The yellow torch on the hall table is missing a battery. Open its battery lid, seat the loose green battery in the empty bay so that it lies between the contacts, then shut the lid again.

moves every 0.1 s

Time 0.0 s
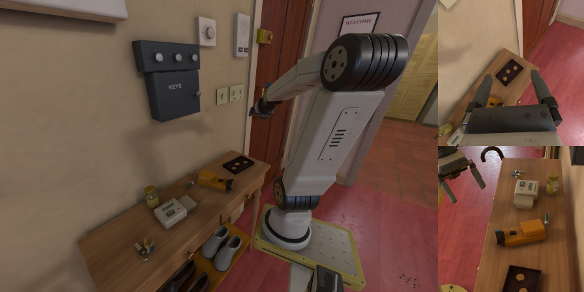C527 R547560440498557582600506498068

hold
R499505503500499498500
R496512508500496495500
R492520512500493493500
R489527515500491491497
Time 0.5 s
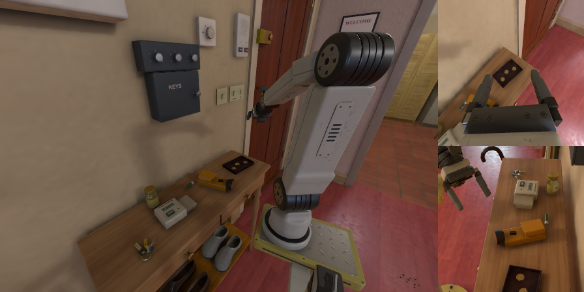C527 R545566444497558582600498506065

R485533515500488490500
R480536514500486490483
R477537510500484491500
R474538507500483493484
R473538503499483494500
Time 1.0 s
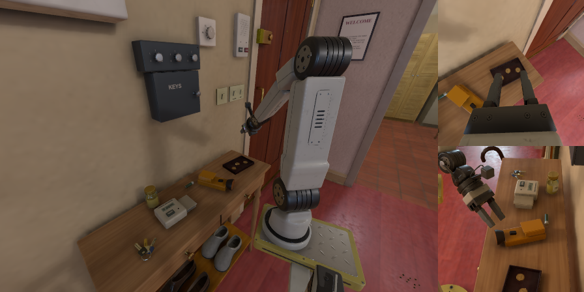C527 R534586450484559579593482532032

R472539500498483495485
R471538496497482496500
R471538492497482498489
R472537488496483499500
R473536485496483499495
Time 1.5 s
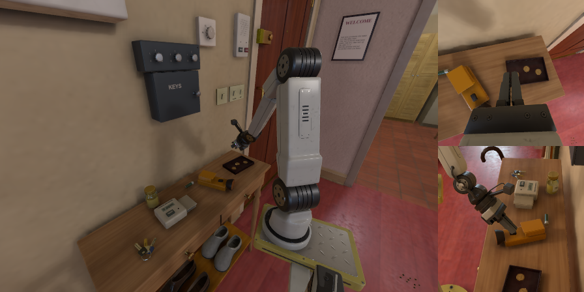C527 R519606446464565567577480561000

R473535482495483500500
R474535478494482501500
R476534475494483502500
R477532473493483502500
R478530472493484502500
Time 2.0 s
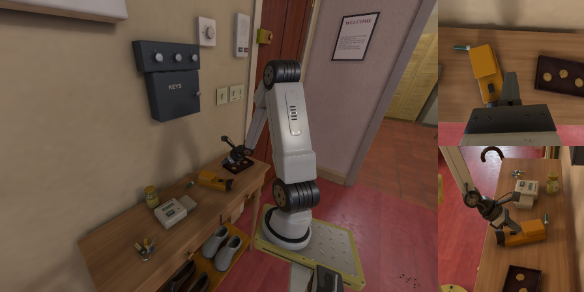C527 R505624434444570545554490584000

R481527471493485503500
R486522474493488503500
R490515480494491502500
R494509488496494501500
R497505494
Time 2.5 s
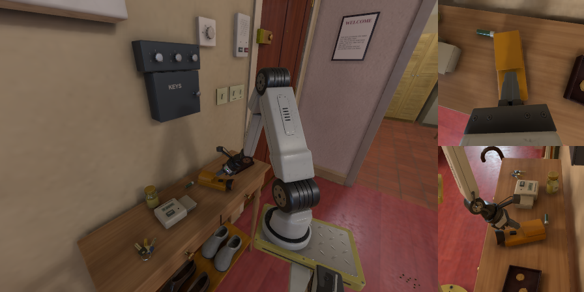C527 R499633423435571527539500592000

hold
R500500499
R500500500
hold
R500500500
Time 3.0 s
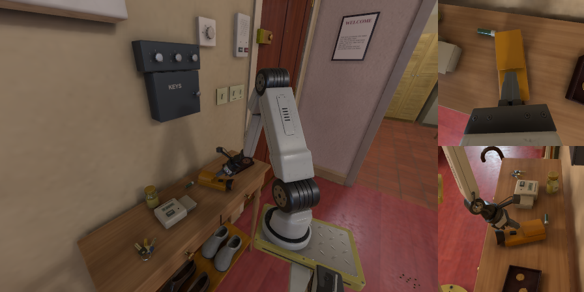C527 R499633423435571527539500592000

hold
hold
R500502500
R498511501
R495519502
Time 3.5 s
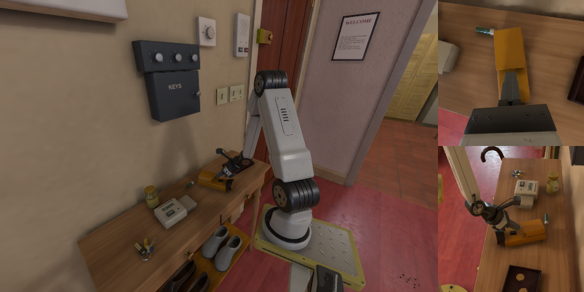C527 R498636423435571527539500592000

R493517503
R492508503
R494502502
R497498501
R499494501
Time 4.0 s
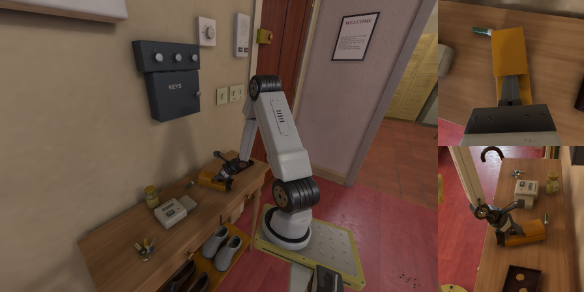C527 R495639424435571527539500592000

R499490501500500501500
R496483502501500502500
R492477503501500503500
R487475505502500504500
R482476507502500505500
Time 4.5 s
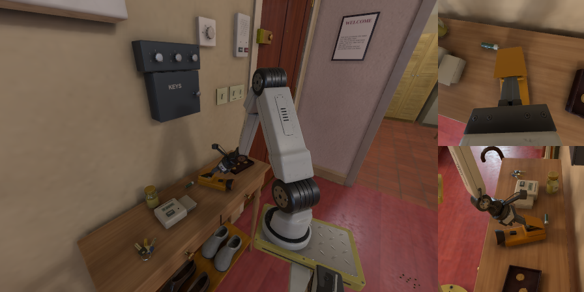C527 R491629426432567529539500592000

R478480509502500506500
R477485509502500506500
R478490508502500505500
R482494508502500503500
R489498505
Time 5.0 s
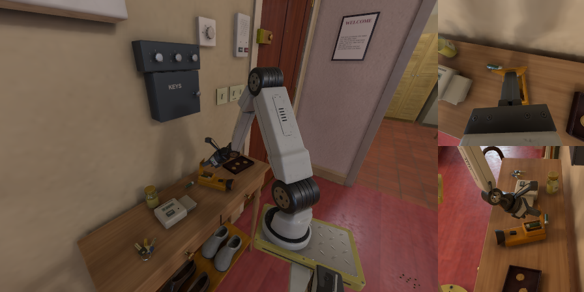C527 R480622431426560531539500592000

R495499502
hold
R499500500
hold
hold
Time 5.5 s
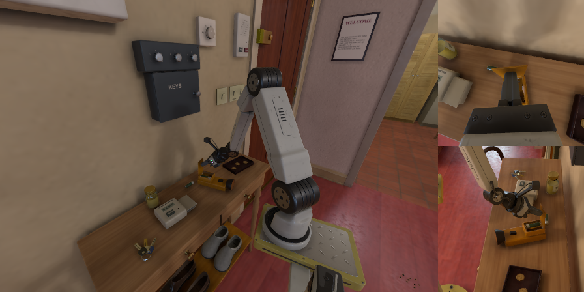C527 R480622431427560531539500592000

hold
R506492497501497499500
R510483493502493499500
R505477491503489498500
R498476490504485497500
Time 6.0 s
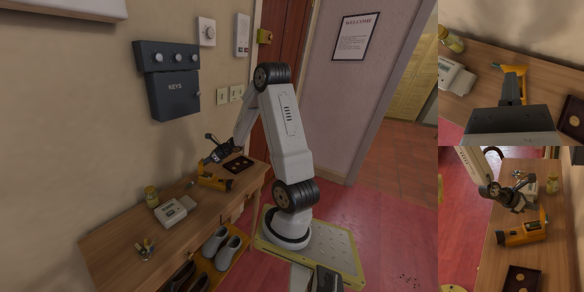C527 R482615428425561524527495596000

R491480491505483495500
R486485492505483494510
R482490493505483494507
R482494494504482494507
R482499495504483493500
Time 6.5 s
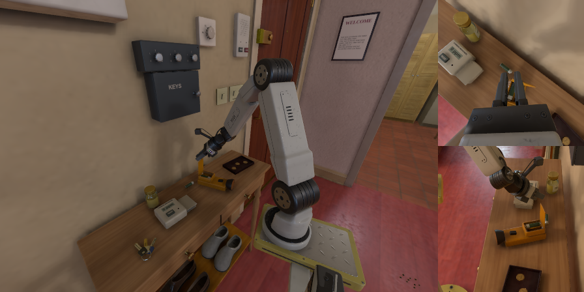C527 R474609424427568506494486599011

R482502495504483492507
R483505495504483491500
R484507495504484490508
R485510496505485489500
R486513497505485489500
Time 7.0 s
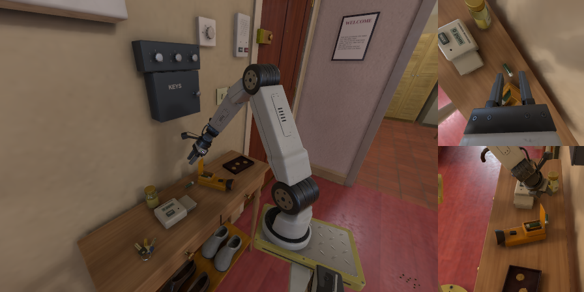C527 R466612422439579493466482592026

R488515497504485489500
R490517496504486488500
R492518496505487487500
R493520497505487487503
R494522497505487487500
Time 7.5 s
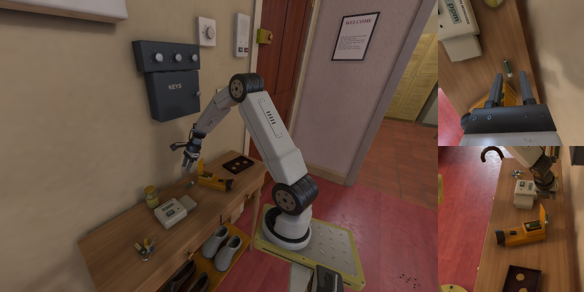C527 R460621420462591487440486578028

R495525496505487487500
R497531496503489488500
R499536496500492490500
R500534497498496493500
R501527498498499495500
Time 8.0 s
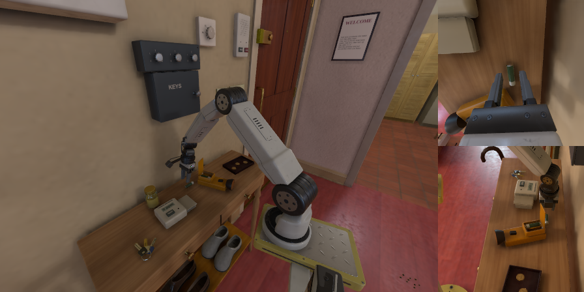C527 R459639418484597484425498566029

R501516498
R500507499
hold
hold
R500500500
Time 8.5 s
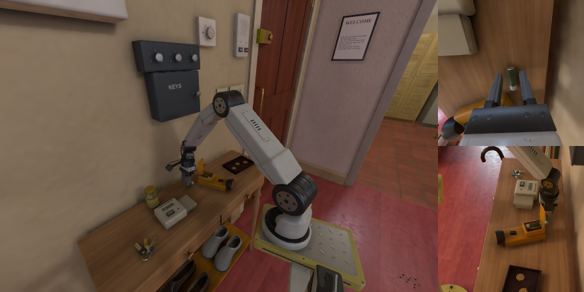C527 R459642418485598484425500567029

R500500500499500500500
hold
hold
R500506500
R501512500
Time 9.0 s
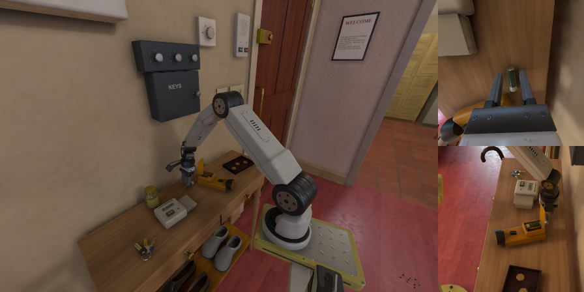C527 R459644418485597483425500567029

R501515499
R500513500
R500508500
hold
hold
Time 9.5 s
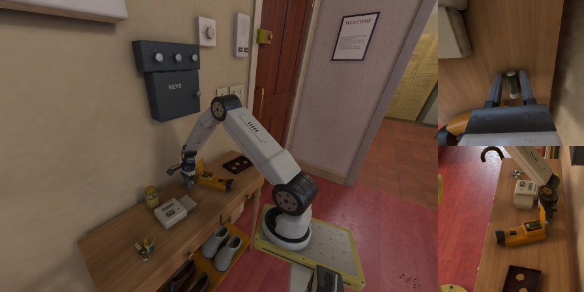C527 R459648418485597483425500567029

R500500500500500500471
hold
hold
hold
hold
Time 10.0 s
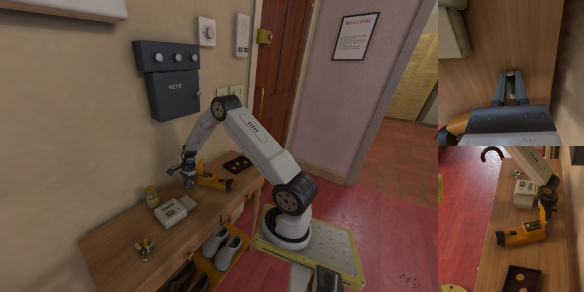C527 R459648418485597483425500566013

hold
R499489501502500501500
R498477502503501503500
R499466503504502504500
R501460504504503506500
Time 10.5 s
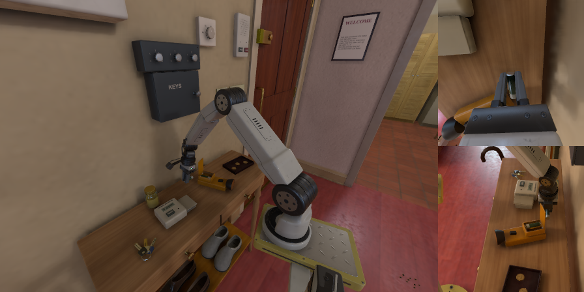C527 R459637419480597488427494568013

R503458505503507508500
R505460505501511510500
R506464505500514511500
R507467505500514511500
R509470505500514510500
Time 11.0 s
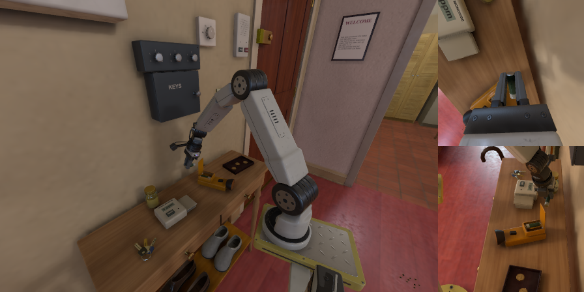C527 R462618421461592496446480582013

R510472505500515510500
R512474505499515510500
R513476506499515510500
R515478506500515509500
R517480507500516508500
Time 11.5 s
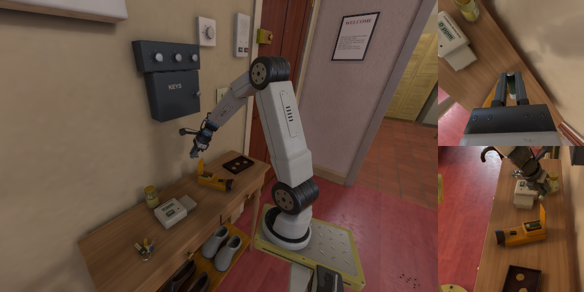C527 R469604424446583509475473593013

R518484507499516508500
R520489508498516507500
R521496509497516506500
R521504510496516505500
R518515509494516504500
